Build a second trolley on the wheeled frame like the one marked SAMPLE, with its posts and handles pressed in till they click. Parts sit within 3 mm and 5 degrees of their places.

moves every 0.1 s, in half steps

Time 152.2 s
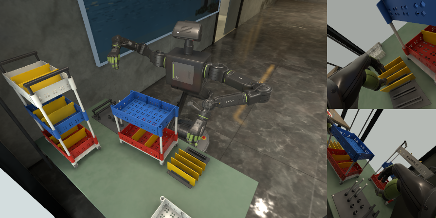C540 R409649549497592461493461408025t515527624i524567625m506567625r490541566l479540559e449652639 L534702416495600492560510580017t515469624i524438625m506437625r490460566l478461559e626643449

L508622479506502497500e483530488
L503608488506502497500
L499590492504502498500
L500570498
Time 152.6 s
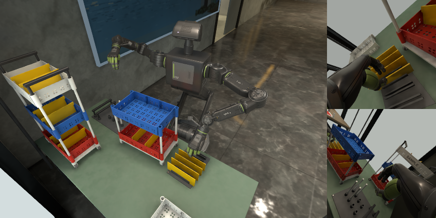C540 R409649549497592461493461408025t515527624i524567625m506567625r490541566l479540559e449652639 L535725413497600496562505579017t515469624i524438625m506437625r490460566l478461559e622650446

L502552500
L500526500
hold
L500498498
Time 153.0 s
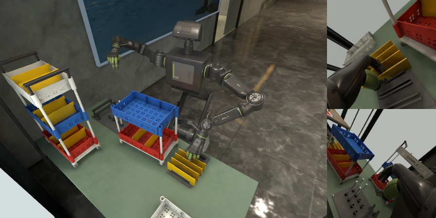C540 R409649549497592461493461408025t515527624i524567625m506567625r490541566l479540559e449652639 L535733413497600496562505579017t515469624i524438625m506437625r490460566l478461559e620653446

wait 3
L502502498t500496500i500504500m500504500
hold
L502502498500498498500t500496500m500504500
L500502498t500496500i500504500m500504500
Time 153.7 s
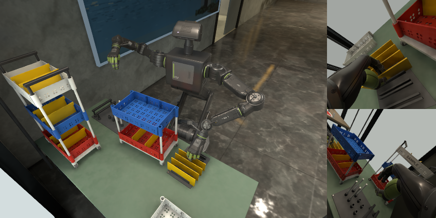C540 R409649549497592461493461408025t515527624i524567625m506567625r490541566l479540559e449652639 L535733413497600496561505579009t515465624i524441625m506441625r490460566l478461559e620653446

Lt500496500i500504500m500504500
L500502500t500496500i500504500m500504500
Lt500496500i499504500m500505500
L500502500t500501500i499504500
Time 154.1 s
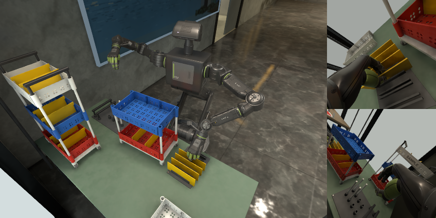C540 R409649549497592461493461408025t515527624i524567625m506567625r490541566l479540559e449652639 L535733413498600495561505579002t515462625i524445625m506445625r490460566l478461559e620653445

Lt500497499i499501500m500501499
L502498498t501491497i499502499m500502498r500500498l501499499
L502486498t502484495i499504498m500504497r500500497l501499497
L500470500i499505497
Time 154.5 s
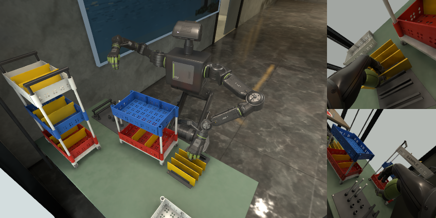C540 R409649549497592461493461408025t515527624i524567625m506567625r490541566l479540559e449652639 L535732413498600495561505579000t515461624i523446625m506446625r490460564l479461558e620653446

L502452502500504502500t501487495i499507497m500507497r500500497
L509438505502508500500r500500497l500500498
L519420512502516500500l500500498e538458520
L524404521500522500500r500500497l500499498
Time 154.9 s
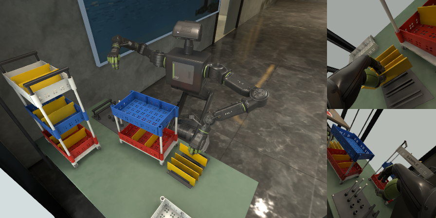C540 R409649549497592461493461408025t515527624i524567625m506567625r490541566l479540559e449652639 L537720415497600496566505575000t516460624i524446625m507446625r490460561l479460555e626647448

L525390527500526500500
L521384530500530500500r500499497l500499498
L514382533502530500500
L506380534502530500500
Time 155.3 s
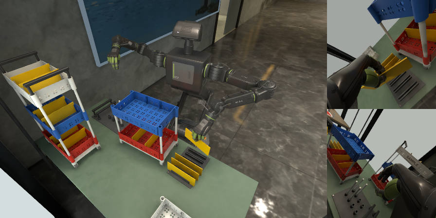C540 R409649549497592461493461408025t515527624i524567625m506567625r490541566l479540559e449652639 L541696421496600497580505560000t516460624i524446625m507446625r490459558l478459553e636641457

L496380535502530500500r500499498l500499498
L486382538500530500500e496470500
L476384539500532500500e483462490
L466386538502530500500r499499499e470454481
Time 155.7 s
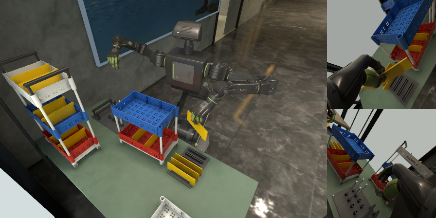C540 R409649549497592461493461408025t515527624i524567625m506567625r490541566l479540559e449652639 L539670430495600497591506541000t516460624i524446625m507446625r490458556l478458551e636635458

L454392539502530500500
L444398540502530500500
L434404539502530500500
L424412540500530500500
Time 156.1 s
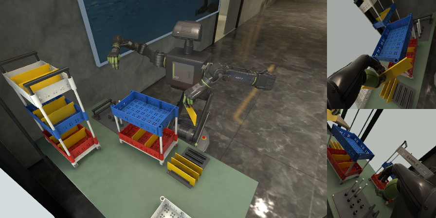C540 R409649549497592461493461408025t515527624i524567625m506567625r490541566l479540559e449652639 L529651438495600499597505522000t516460624i524446625m507446625r490458556l478458551e625624451

L414422540500530500500e413440473
L406432538500530500500e403444478
L397442537500530502500e393452481
L391454536500528502500e388462486
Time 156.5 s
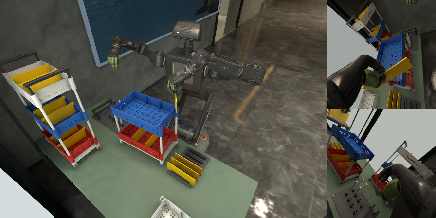C540 R409649549497592461493461408025t515527624i524567625m506567625r490541566l479540559e449652639 L507633447495600500600505497000t516460624i524446625m507446625r490458556l478458551e604612446

L387466532500528502500e380470491
L385478531500530502500m499508496r500499500e377482497
L384490529502530502500e374492504
L384500527500528502500
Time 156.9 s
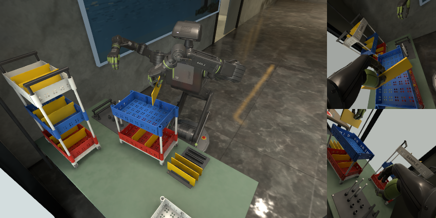C540 R408649549497592461493461408025t515527624i524567625m506567625r490541566l479540559e449652639 L482628454495600502597505475000t516460624i524446625m507446625r490457556l478458551e577607445

L384516523500528502500
L392530520500528502500
L411546516500526502500
L437556511498522502500e431530517
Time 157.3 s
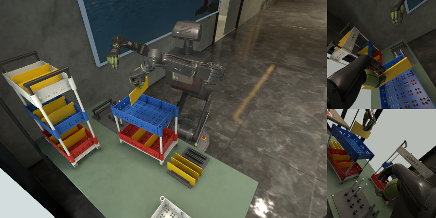C540 R408649549497592461493461408025t515527624i524567625m506567625r490541566l479540559e449652639 L461632459495600503590506458000t516460624i524446625m507446625r490457556l478458551e552613449

L468556503498514502500
L492544499500506502500
L502528498
L502510500500500500500
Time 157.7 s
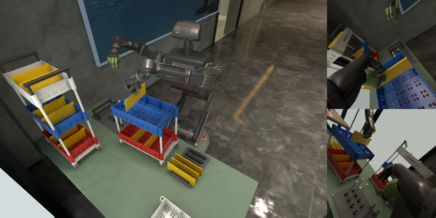C540 R409649548497592461493461408025t515527624i524567625m506567625r490541566l479540559e449652639 L454644459495600504586506450000t516460624i524446625m507446625r490457556l478458551e548618449

hold
hold
hold
hold
hold
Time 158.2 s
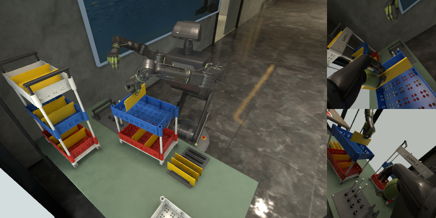C540 R408649548497592461493461408025t515527624i524567625m506567625r490541566l479540559e449652639 L454644459495600503586506450000t516460624i524446625m507446625r490457556l478458551e548618449

hold
L504498500
hold
Li499505498
hold
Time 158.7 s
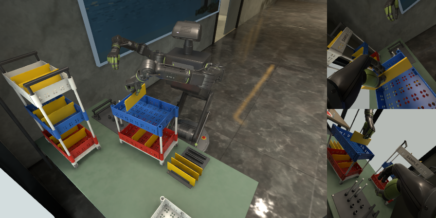C540 R408649548497592461493461408025t515527624i524567625m506567625r490541566l479540559e449652639 L454644459495600503586506450000t516460624i524446625m507446625r490457556l478458551e548618449

hold
L502502502492506505500
L502508504485510508500
L504512504489508505500
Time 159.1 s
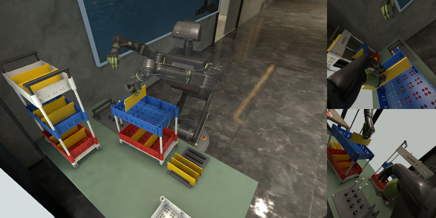C540 R408649548497592461493461408025t515527624i524567625m506567625r490541566l479540559e449652639 L454646460492600497584505445000t516460624i524446625m507446625r490457556l478458551e549618448

L504512502
L504508502
L504504504
L502506502504500498500
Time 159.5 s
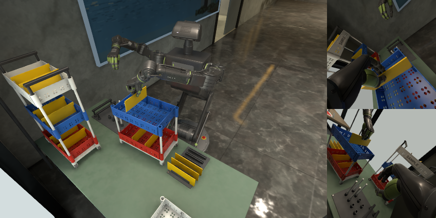C540 R408649548497592461493461408025t515527624i524567625m506567625r490541566l479540559e449652639 L455648460492600497583505445000t516460624i524446625m507446625r490457556l478458551e550619447

L500510498506500497500
L497514494506500497500
L497520492506500497500
L499534494
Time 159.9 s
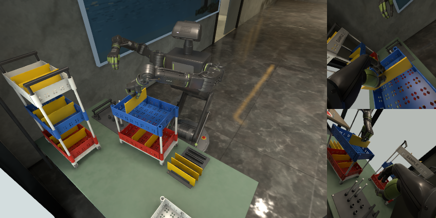C540 R408649548497592461493461408025t515527624i524567625m506567625r490541566l479540559e449652639 L454652460494600501583506445000t516460624i524446625m507446625r490457556l478458551e548622447

L502548496e503518492
L504554498
L504552500
L502534500
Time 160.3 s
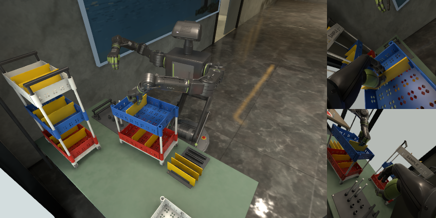C540 R408649548497592461493461408025t515527624i524567625m506567625r490541566l479540559e449652639 L454663459494600501583505445000t516460624i524446625m507446625r490457556l478458551e549627445

hold
hold
Lt501491497i499504499m499506497
L502496500t500497499i500501500m500502499
Lt500501500i500499500m500499500
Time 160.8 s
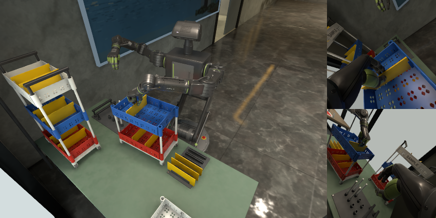C540 R408649549497592461493461408025t515527624i524567625m506567625r490541566l479540559e449652639 L454663459494600501583505445000t516461624i524446625m507446625r490457556l478458551e549627445

L502494500t500503500i500497500m500497500
L502492500t500505500i500495500m500495500
L502484500t500507500i500493500m500492500r500502504l501502502
L502466500t500505500m500494500r500501503l500501503
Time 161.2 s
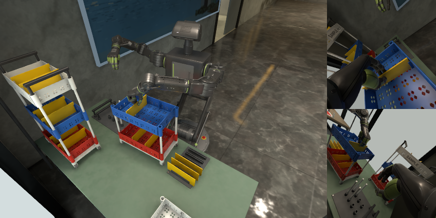C540 R408649548497592461493461408025t515527624i524567625m506567625r490541566l479540559e449652639 L454662459494600501583505445010t516466624i524441625m507441625r490457556l478458551e549627445

L508446495500498500500r500502507l501502506
L532440480500488500500i499499500r500500504l500501504
L558444463500478500500t499500500e563460487
L583456445500470500500r500500502l500500502e590464480
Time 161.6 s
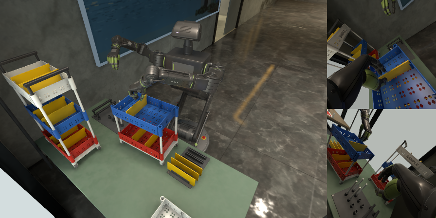C540 R408649549497592461493461408025t515527624i524567625m506567625r490541566l479540559e449652639 L460650455494600500588505452016t516468624i524437625m507437625r490459562l478460557e556620444

L596466437502464500500r500500502e604474479
L601478433502464500500r500500502e607486482
L601488431500464500500r500500502l501500501e608492490
L599502431500464500500l501500501e604500497
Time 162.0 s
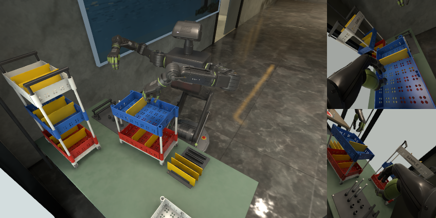C540 R409649548497592461493461408025t515527624i524567625m506567625r490541566l479540559e449652639 L481646442494600499597506477016t515468624i523437625m507437625r490459565l478460558e579617441

L599510431500464500500r500501501e601506501
L597526431502464498500r500501501e597514506
L595538431502464498500
L588552436500464500500
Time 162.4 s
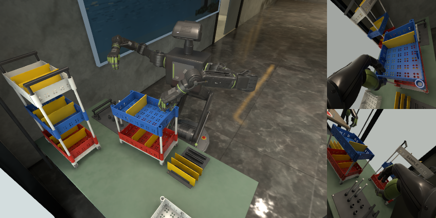C540 R409649549497592461493461408025t515527624i524567625m506567625r490541566l479540559e449652639 L502651427494600498600506504016t515468624i523437625m507437625r490460566l479460559e600620442

L582566439500464500500
L572578444502464500500
L565588449502464500500e558530516
L556598456500464498500
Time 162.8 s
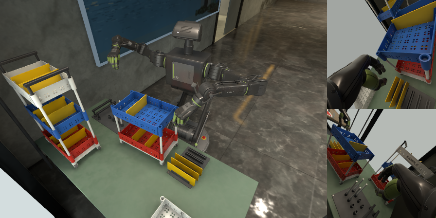C540 R409649549497592461493461408025t515527624i524567625m506567625r490541566l479540559e449652639 L518667415495600498595506531016t515468624i523437625m507437625r490460566l479460559e615628445

L546606461500464498500
L537612468500462500500
L529614473500462500500
L522616478500464500500e502534496
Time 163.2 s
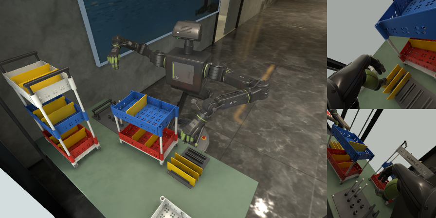C540 R409649549497592461493461408025t515527624i524567625m506567625r490541566l479540559e449652639 L526691408496600497583505556016t515468624i523437625m507437625r490460566l479460559e621635446

L516618482500464500500e491536491
L511612489500466500500e483538488
L505604493500468500500e478540486
Re498502498 L504588496500476500500e477540488
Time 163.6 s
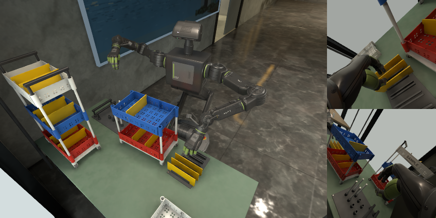C540 R409649549497592461493461408025t515527624i524567625m506567625r490541566l479540559e449652639 L529715406497600496567505575016t515468624i523437625m507437625r490460566l479460559e617643444

L502566496498486500500e481534492
L500536496498492500500
L500512500
hold
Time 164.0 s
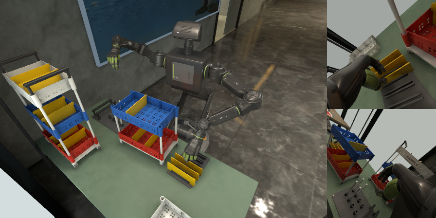C540 R409649548497592461493461408025t515527624i524567625m506567625r490541566l479540559e449653639 L529724406498600495561505579016t515468624i523437625m507437625r490460566l479460559e614648442

hold
hold
hold
L500500498
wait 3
L500518498502502502500
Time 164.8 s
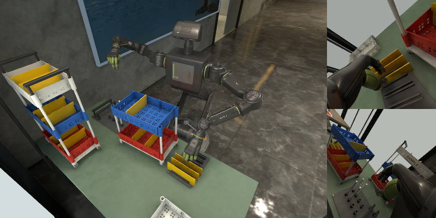C540 R409649549497592461493461408025t515527624i524567625m506567625r490541566l479540559e449653639 L529724406498600495561505579016t515468624i523437625m507437625r490460566l479460559e614648442

L500536496
L502540498
L500532498
L500518500
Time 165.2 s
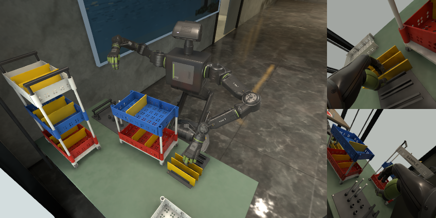C540 R409649548497592461493461408025t515527624i524567625m506567625r490541566l479540559e449653639 L529732405497600496562505579016t515468624i523437625m507437625r490460566l479460559e613652442

L500506500
hold
hold
L502502500t500496500i500505500m499505500
hold
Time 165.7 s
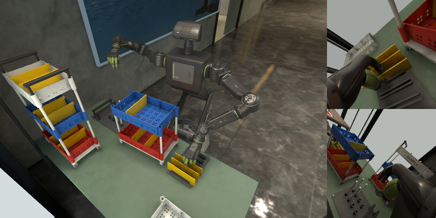C540 R409649549497592461493461408025t515527624i524567625m506567625r490541566l479540559e449653639 L529733405497600496562505579012t515467624i523440625m506440625r490460566l479460559e613652442

L502502500t500496500i500505500m500505500
L500502500500500498500t500496500i500505500m500505500
Li500505500m500505500
L500502498500500500500t500496500i500505500m500505500
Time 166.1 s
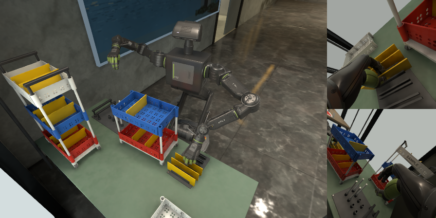C540 R409649549497592461493461408025t515527624i524567625m506567625r490541566l479540559e449653639 L529733405498600496562505579003t515463624i524445626m506445625r490460566l479460559e612653442

L502502498t500496500i500505500m500505500
L502504500t501496499i500502499m500501499r500500499
L502502500t501490496i499504497m500503497r500500497l500500498
L502500500t502485494i498506497m499505496
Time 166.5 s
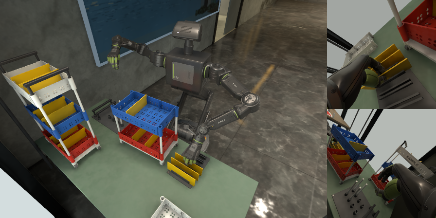C540 R409649549497592461493461408025t515527624i524567625m506567625r490541566l479540559e449653639 L529733405497600496562505579000t515461624i524446625m507446625r490460564l479460558e613653442

L502486500t501487495i498506497r500500497l501500497
L500468500i498507497m499507497r500500497
L500450500500504500500r500500497l501499498e512470503
L502434500500510500500r500500497l500500498e517458504
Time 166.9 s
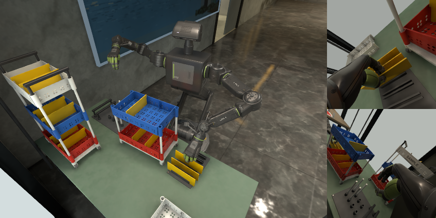C540 R409649548497592461493461408025t515527624i524567625m506567625r490541566l479540559e449653639 L529726406497600496563505577000t515461624i523447625m506447625r490460561l479460555e614650442

L509412505500518500500
L513396513500526500500i499507498r500500497l500500498
L518384520500532500500
L521380526500536500500
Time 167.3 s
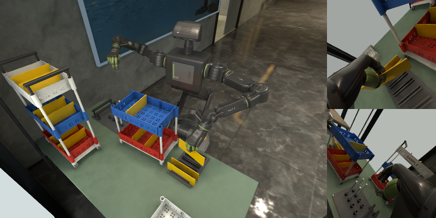C540 R409649549497592461493461408025t515527624i524567625m506567625r490541566l479540559e449653639 L532703409496600496577505563000t515461624i524447625m506447625r490460558l479460553e622640447

L520380532502536500500t502487495m500506497r500499498l500499498
L516380536502536500500e533470527
L508382539500536500500e522474520
L503382542500536500500r499499499l500499499e511474513
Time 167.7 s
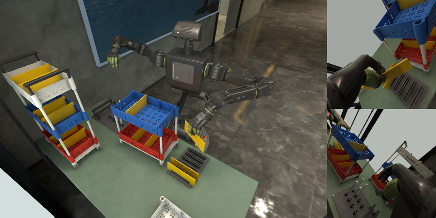C540 R409649549497592461493461408025t515527624i524567625m506567625r490541566l479540559e449653639 L535678417495600497591506541000t515461624i524447625m506447625r490459557l478459551e630634452

L493384545502536500500e496468504
L483382546502534500500
L469388548502534500500r500498500
L455394547502536500500
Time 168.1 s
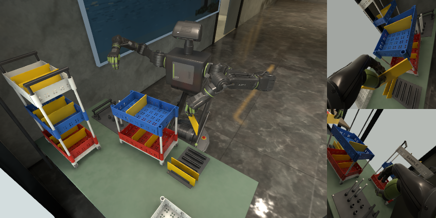C540 R409649549497592461493461408025t515527624i524567625m506567625r490541566l479540559e449653639 L530654428494600499599506516000t515461624i524447625m506447625r490458556l478458551e627627452

L439402547502536500500
L427410546500534500500e423444478
L412424544500534500500e409444480
L402436539500534500500e395452479
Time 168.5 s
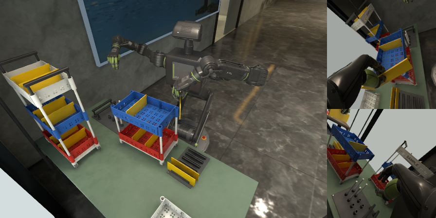C540 R409649549497592461493461408025t515527624i524567625m506567625r490541566l479540559e449653639 L513635438494600501599506490000t515461624i524447625m506447625r490457556l478458551e611615447

L393454534502536500500e383464480
L387470530502534502500e378474487
L382492527500534502500
L386512522498534502500
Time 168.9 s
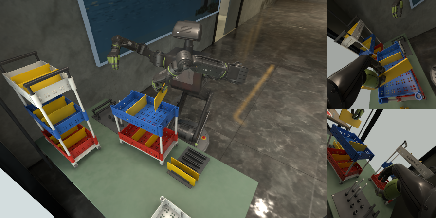C540 R408649549497592461493461408025t515527624i524567625m506567625r490541566l479540559e449653639 L491630443495600502594506467000t515461624i524447625m506447625r490457556l478458551e584610444

L409538516500530502500
L439554509500524502500
L470556501500516500500e467526495
L492548499500508502500
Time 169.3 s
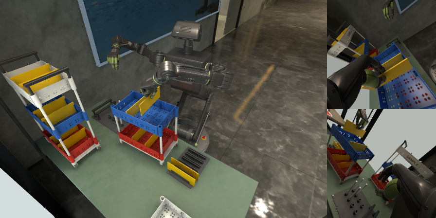C540 R408649548497592461493461408025t515527624i524567625m506567625r490541566l479540559e449653639 L476642446495600503586506450000t515461624i524447625m506447625r490457556l478458551e568615443

L502528500500504502500
L504512500
hold
hold
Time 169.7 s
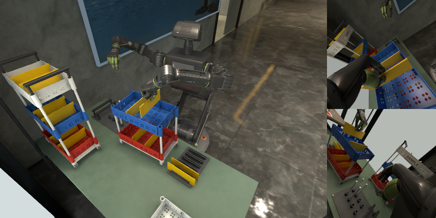C540 R408649548497592461493461408025t515527624i524567625m506567625r490541566l479540559e449653639 L476645446495600504586506449000t515461624i524447625m506447625r490457556l478458551e569617442

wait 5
L504496500
hold
hold
hold
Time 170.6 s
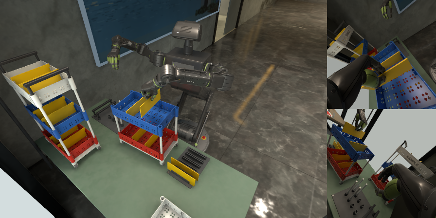C540 R408649548497592461493461408025t515527624i524567625m506567625r490541566l479540559e449653639 L476644446495600504586506449000t515461624i524447625m506447625r490457556l478458551e569617442

L502504502494502503500
L502508504491504507500
L502512504
L504514500498500502500
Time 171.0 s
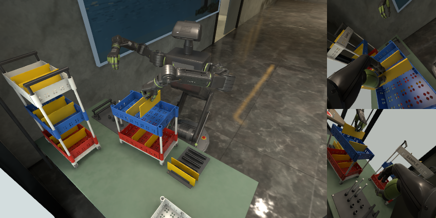C540 R408649549497592461493461408025t515527624i524567625m506567625r490541566l479540559e449653639 L476646446492600499585507447000t515461624i524447625m506447625r490457556l478458551e571618441

L504510502
L504506504
L502506502504500498500
L500508496506500495500
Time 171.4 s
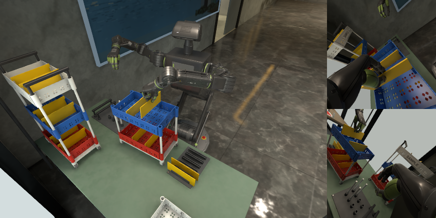C540 R408649549497592461493461408025t515527624i524567625m506567625r490541566l479540559e449653639 L477648447492600500585507448000t515461624i524447625m506447625r490457556l478458551e571619441

L497514492506500495500t502487496i498508497m499505498r500500499
L497522494506500497500
L499534494e500512496
L502546496
